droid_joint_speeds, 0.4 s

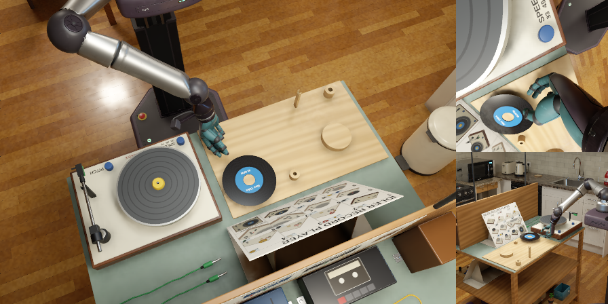R joints 41 89 54 103 60 -39 53, 566 69 72, 77 38 -51, -46 -23 -86, 30, tips 15 24 124, 24 69 125, 6 69 125, -10 40 66, -22 39 60. Torso joints 907. Base. Camera 1055 -77 1161, -40 13 -91, 33 94 0

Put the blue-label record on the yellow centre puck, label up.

[-0.08, 0.09, -0.02, -0.14, -0.02, 0.01, 0.01, 0.69, 0.000, 0.000, 0.000, 0.000, 0.000, 0.000, 0.000, 0.000, 0.000, 0.000, 0.000, 0.000, 0.000, 0.000, 0.000, 0.000, 0.000, 0.000, 0.000]
